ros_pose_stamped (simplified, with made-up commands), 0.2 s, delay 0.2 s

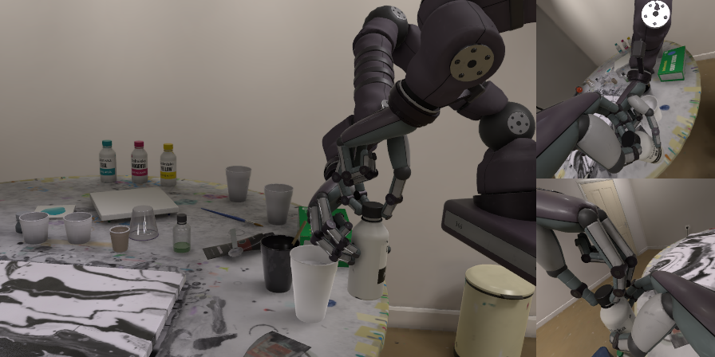R 572 138 195, -19 82 -55, 97 22 0, 44, tips 14 12 139, 23 70 141, 6 71 141, -10 36 58, -23 35 52. L 571 140 259, -1 1 -100, -46 89 1, 19, tips 20 -24 139, 24 -57 141, 5 -57 140, -10 -37 58, -23 -35 52. Camera 916 749 484, -29 -92 -27, -96 29 4
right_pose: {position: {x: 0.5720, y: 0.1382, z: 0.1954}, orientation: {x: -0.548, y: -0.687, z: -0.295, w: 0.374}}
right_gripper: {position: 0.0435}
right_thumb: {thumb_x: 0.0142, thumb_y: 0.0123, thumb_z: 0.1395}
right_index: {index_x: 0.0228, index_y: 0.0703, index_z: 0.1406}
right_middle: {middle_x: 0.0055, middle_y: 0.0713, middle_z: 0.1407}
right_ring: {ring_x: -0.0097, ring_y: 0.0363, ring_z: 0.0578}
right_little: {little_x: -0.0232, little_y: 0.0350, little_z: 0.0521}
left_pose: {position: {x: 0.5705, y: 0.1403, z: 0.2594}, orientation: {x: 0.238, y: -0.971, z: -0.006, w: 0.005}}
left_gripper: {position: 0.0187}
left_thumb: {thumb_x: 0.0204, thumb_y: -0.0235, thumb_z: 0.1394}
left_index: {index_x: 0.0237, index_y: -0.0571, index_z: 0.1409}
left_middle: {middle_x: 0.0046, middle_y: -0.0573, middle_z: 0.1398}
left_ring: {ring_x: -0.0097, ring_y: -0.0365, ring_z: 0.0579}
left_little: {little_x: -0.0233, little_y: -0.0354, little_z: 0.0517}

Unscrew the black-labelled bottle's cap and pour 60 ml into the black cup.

right_pose: {position: {x: 0.5725, y: 0.1371, z: 0.1967}, orientation: {x: -0.584, y: -0.657, z: -0.314, w: 0.358}}
right_gripper: {position: 0.0291}
right_thumb: {thumb_x: 0.0181, thumb_y: 0.0538, thumb_z: 0.1276}
right_index: {index_x: 0.0206, index_y: 0.0468, index_z: 0.1325}
right_middle: {middle_x: 0.0053, middle_y: 0.0488, middle_z: 0.1318}
right_ring: {ring_x: -0.0097, ring_y: 0.0364, ring_z: 0.0579}
left_pose: {position: {x: 0.5711, y: 0.1409, z: 0.2609}, orientation: {x: 0.517, y: -0.856, z: 0.000, w: 0.002}}
left_gripper: {position: 0.0034}
left_thumb: {thumb_x: 0.0211, thumb_y: -0.0636, thumb_z: 0.1233}
left_index: {index_x: 0.0196, index_y: -0.0346, index_z: 0.1307}
left_middle: {middle_x: 0.0049, middle_y: -0.0392, middle_z: 0.1308}
left_ring: {ring_x: -0.0092, ring_y: -0.0358, ring_z: 0.0581}
left_little: {little_x: -0.0233, little_y: -0.0353, little_z: 0.0518}
